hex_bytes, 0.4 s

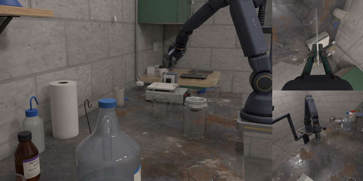R 174 187 1365, -21 79 58, -77 -50 40, 5. Camera 453, 0 22 97, 100 0 0

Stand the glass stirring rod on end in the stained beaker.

6CC76681E8E96E66DEFED
